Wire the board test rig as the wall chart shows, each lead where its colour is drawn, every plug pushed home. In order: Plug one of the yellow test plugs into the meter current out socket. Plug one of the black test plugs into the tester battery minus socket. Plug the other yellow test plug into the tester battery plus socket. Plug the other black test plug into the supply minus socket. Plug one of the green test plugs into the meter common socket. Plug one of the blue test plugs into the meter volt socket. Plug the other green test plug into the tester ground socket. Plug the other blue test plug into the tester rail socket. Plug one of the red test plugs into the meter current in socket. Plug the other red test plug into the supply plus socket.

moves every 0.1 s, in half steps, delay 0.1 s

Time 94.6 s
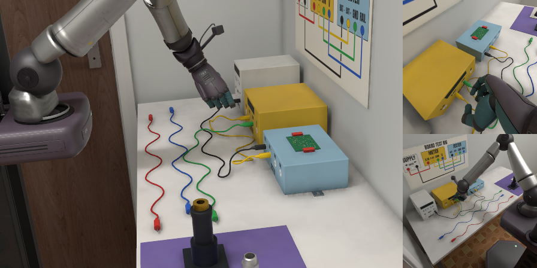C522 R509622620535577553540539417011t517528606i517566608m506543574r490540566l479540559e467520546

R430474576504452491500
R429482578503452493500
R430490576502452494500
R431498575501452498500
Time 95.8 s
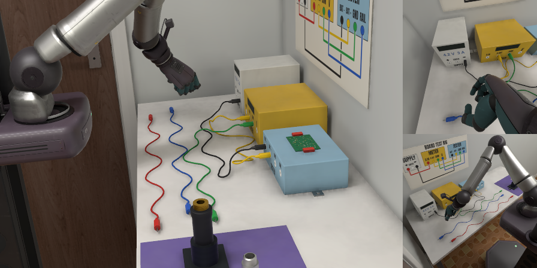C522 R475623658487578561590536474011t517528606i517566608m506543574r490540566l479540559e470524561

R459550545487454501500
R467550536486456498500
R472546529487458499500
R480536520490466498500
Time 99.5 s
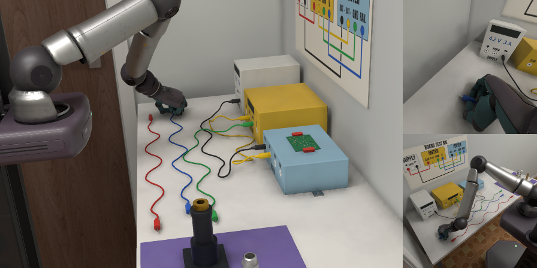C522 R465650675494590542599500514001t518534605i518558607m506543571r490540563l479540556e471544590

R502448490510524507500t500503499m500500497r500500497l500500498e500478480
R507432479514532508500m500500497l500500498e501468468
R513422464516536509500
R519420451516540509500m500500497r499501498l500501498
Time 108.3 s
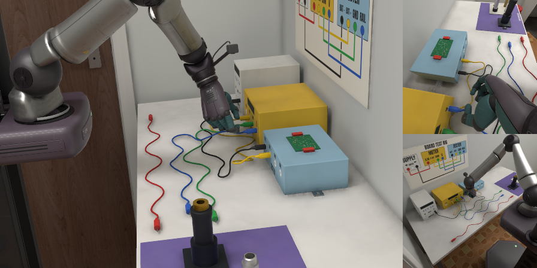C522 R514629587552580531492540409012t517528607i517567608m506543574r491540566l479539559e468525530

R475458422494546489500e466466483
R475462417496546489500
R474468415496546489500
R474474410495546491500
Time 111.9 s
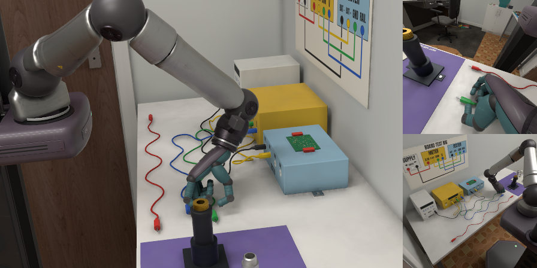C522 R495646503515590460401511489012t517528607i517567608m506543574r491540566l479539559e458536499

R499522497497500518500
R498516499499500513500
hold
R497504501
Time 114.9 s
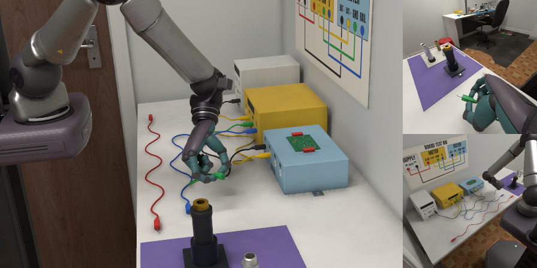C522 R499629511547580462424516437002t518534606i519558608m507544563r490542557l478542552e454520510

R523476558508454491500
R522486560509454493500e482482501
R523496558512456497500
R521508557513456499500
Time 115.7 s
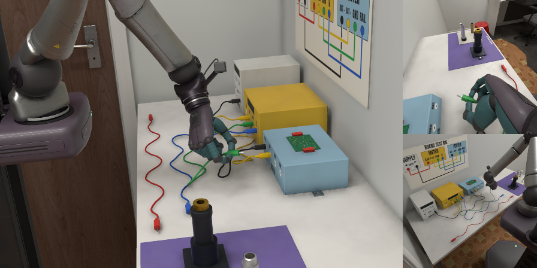C522 R508627532562579502466529410002t518534606i519558608m507544563r490542557l478542551e449515510

R514540532513456510500
R512542527512456512500t501503498r500501499e504530467
R515540520512456512500
R517534512511458514500
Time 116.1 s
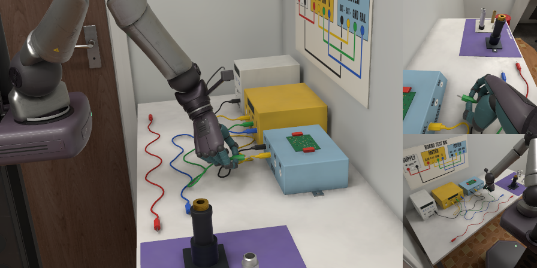C522 R511634539554581524489535407002t518534606i519558608m507544563r490542557l478542551e449519506

R517526505509464510500
R514518504507472509500
R508510501504482506500
hold
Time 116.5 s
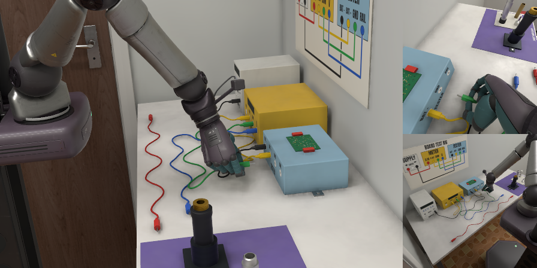C522 R513640541541583539506540408002t518534606i519558608m507544563r490543556l478542551e449522502

hold
hold
hold
R511500500500502500500
R523500503
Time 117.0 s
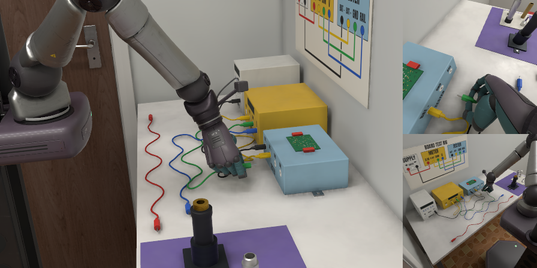C522 R514640541538583541509541409002t518534606i519558608m507544563r490543556l478542551e449523501

R537500505499504502500
R545500506501504503500
R545500506501504503500
R540500504499504502500
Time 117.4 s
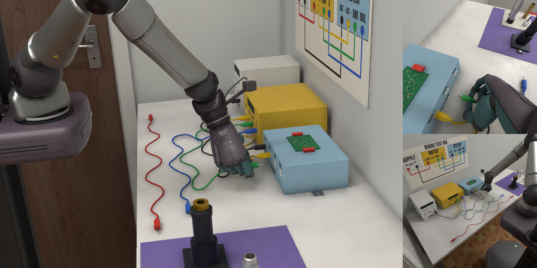C522 R519641542538583540507541409002t518534606i519558608m507544563r490543556l478542551e452525502

R529500504
R519498502
R513498501
R508498501
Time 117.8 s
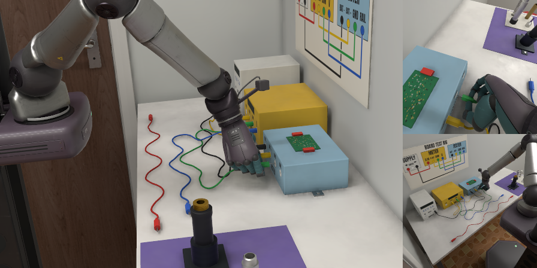C522 R525641542538584539505541409002t518534606i519558608m507544563r490543556l478542551e455527504

hold
hold
R502498501t502504498i501495497
Rt502505498i501494497
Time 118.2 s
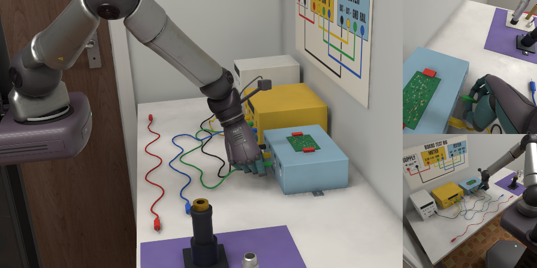C522 R526641542538584539505540409002t518534606i519558608m507544563r490543556l478542551e455527504

Rt502506497i501493496
Rt501507497i501492496
R506498501t502515492i503486491m500500501r500500501
R514498502t503524485i505478484l501500501
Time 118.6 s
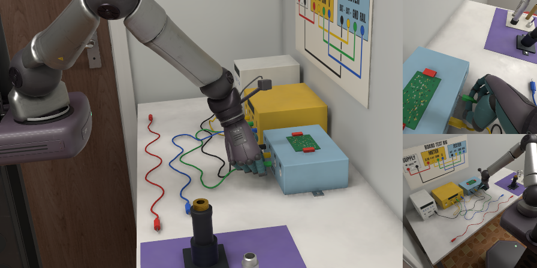C522 R526641542538584539505540409002t518534606i518558607m507544563r490543556l478542551e455527504

R522498505t504528481i506475480l501500500
R526496509t505528480m500500499r499500500
R530494511i507474479r499500499l500500499
R534492512501500498500t506527481m500501499
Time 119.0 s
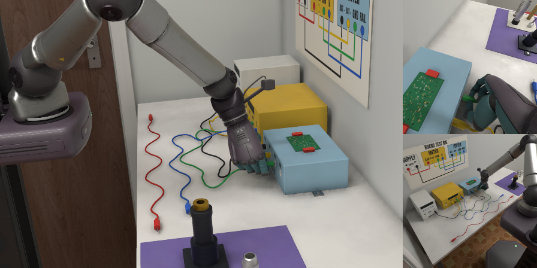C522 R528641543538584539505540409000t517536605i518558607m507544564r490543557l479542552e457528504

R529492513t505527480e510514502
R529492513
R517494505
R499498497t508524483
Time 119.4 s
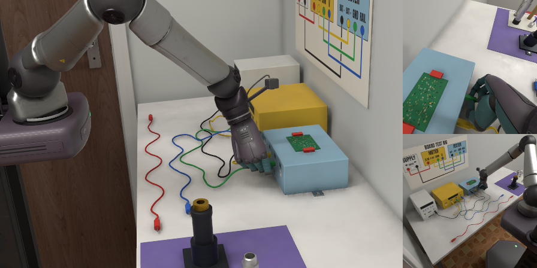C522 R530641544538584539504541409000t513538604i518560607m506545563r490543556l478542551e458530505

R490498493
hold
R493498495
hold
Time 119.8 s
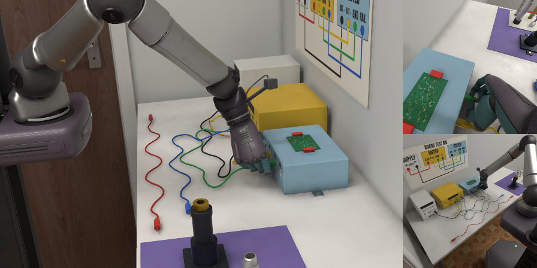C522 R530641543539583540505541409000t515538604i518559607m506545563r490543556l478542551e457529504

Rt506522485i506474482m500500499r500501499
Rt505520486i505476484
Rt504517489i504480488
Rt501507496i501493496m500500501r500499500
Rt500500499i499501500m500500501
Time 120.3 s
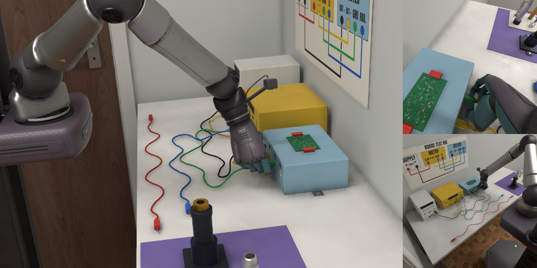C522 R529641543538583540505541409000t515536605i519559608m507545562r490543556l478542551e457529504

Rt500498500i499504500
R496500498t500496501i499505499
Rt501492502i499507499m500499505r500498503l500499504
Rt502491502i499504500m500498507r500499506l500499503
Rt503495500i500502500m500498507r500499505l501498506
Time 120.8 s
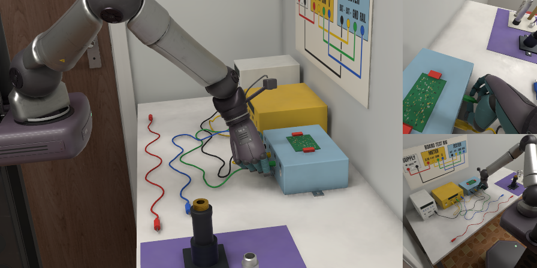C522 R529641543538584539505541409008t515532606i518564608m507545564r490542556l478541552e456529504

Rt502499500m500500506l501499503
R494490498501502498500m500500504r500500502l500500503
R490482493501506498500t500501500m500500503r500500502l500500502
R484466487500512496500r500500502
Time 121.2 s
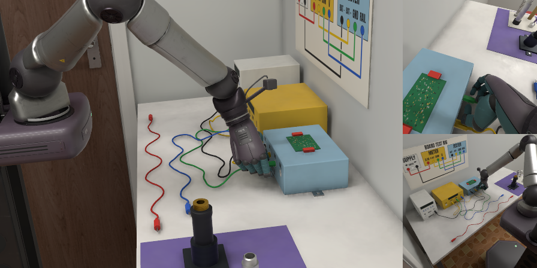C522 R529640543539583539505541409013t517527607i518566608m506544572r490541562l478540557e456529504

R477456483499520493500r500500502
R470448483498528490500r500500502l501500501
R465450485497534488500r500500502
R463452486497540486500
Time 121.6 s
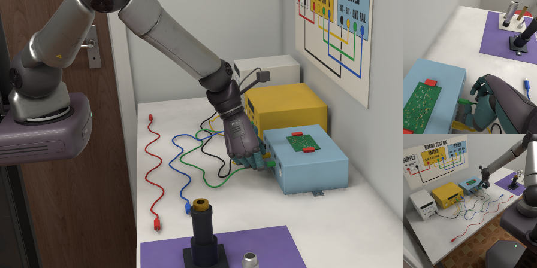C522 R526634540545582535497540409012t517528606i518566608m506543574r490541564l478539558e452523505

R458458486497542486500l500500501
R456460485495544487500e482466521
R453464484495544487500
R449468482494544489500
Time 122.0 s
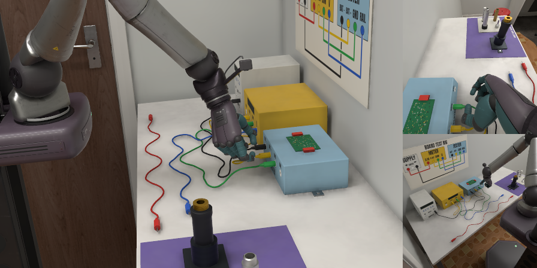C522 R520626537558578521479540411012t517528606i518566608m506543574r490541566l479539560e448516509

R445472481495544491500
R442476479494544493500
R438482477494544493500
R436488477495546496500
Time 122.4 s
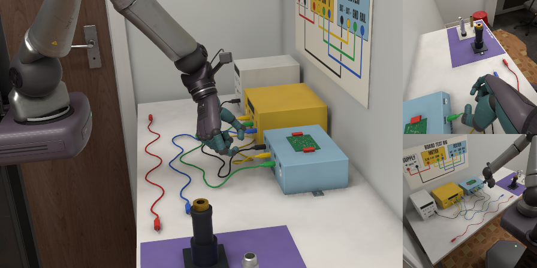C522 R512621533566575502459539418012t517528606i518566608m506543574r490541566l478539560e445511512

R434494476496546498500
R432500475497546501500
R433508473499546502500
R433516473502546505500e502508490
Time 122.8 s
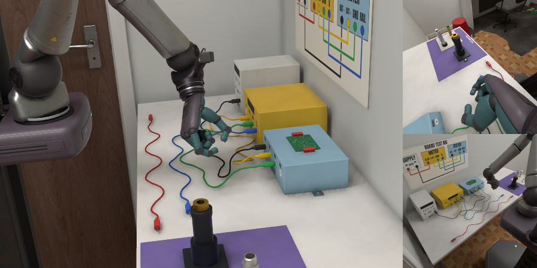C522 R501620528565574482439538431012t517528606i518566608m506543574r490541566l478539560e444508515

R433524473504544506500e505512483
R434532476508544508500e508518477
R439538476509544508500
R446546479511544509500
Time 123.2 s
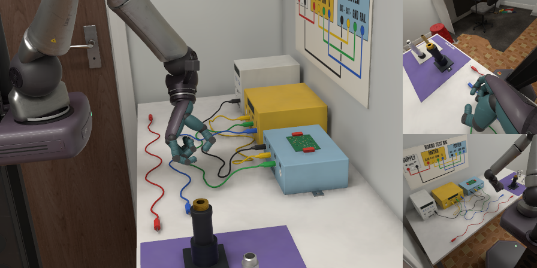C522 R491623524558576469424537447012t517528606i518566608m506543574r490541566l478539560e444510513

R456550481514542508500
R473550482517540507500
R486546483517538507500
R497536486515530506500
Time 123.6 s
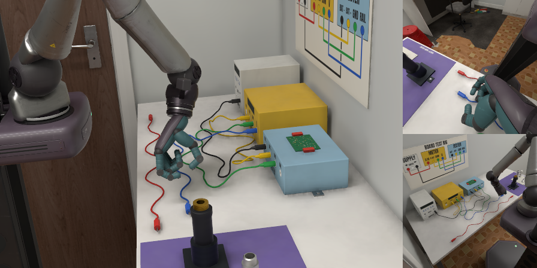C522 R481632519544581461410535474012t517528606i518566608m506543574r490541566l478539560e446515508

R502524490511522505500
R502512494
hold
hold
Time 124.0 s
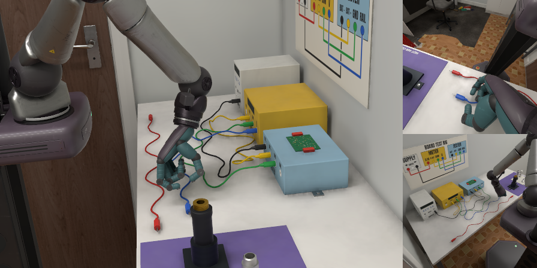C522 R481637517535585461406534490012t517528606i518566608m506543574r490541566l478539560e448519504

hold
R500506496500500504500
R498514488499500513500
R500526480497500523500
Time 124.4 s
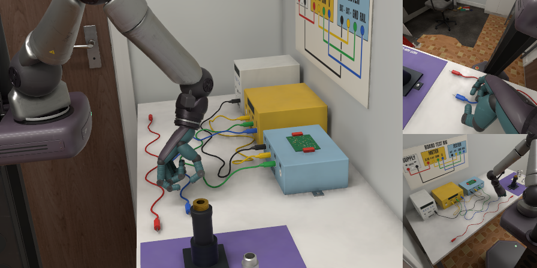C522 R481638517534586461406533490012t517528606i518566608m506543574r490541566l478539560e448520503

R500534476496500529500
R500540476496500533500
R499540478496500533500
R500534485496500529500
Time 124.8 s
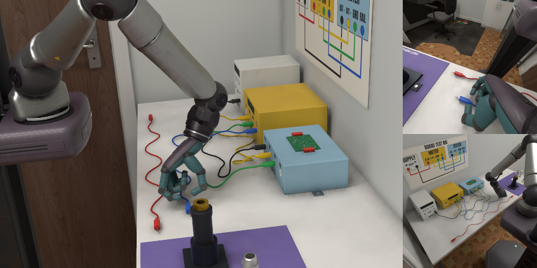C522 R481644513519590460402516490012t517528606i518566608m506543574r490541566l478539560e454527502

R500530491497500523500
R499522497497500516500
R498516499499500513500
hold
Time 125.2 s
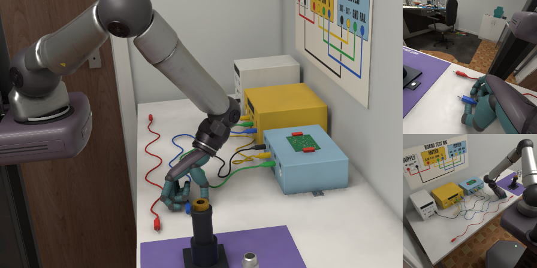C522 R480649511507591458401503490012t517528606i518566608m506543574r490541566l478539560e461536503

hold
R497502501
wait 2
Rt499505500i500495500
hold
